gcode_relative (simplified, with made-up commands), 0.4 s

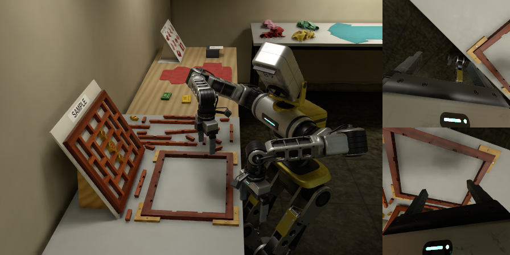R 403 -7 219, 0 0 -100, 4 100 0, 95. L 412 351 178, 0 0 -100, 0 -100 0, 110. Base. Camera 1000 1194 1028, -36 -80 -48, -91 42 -2

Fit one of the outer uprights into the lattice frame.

T1 G91 G1 X-11.6 Y-62.9 Z-18.5 A0.0 B-0.1 C-21.5 S31.7
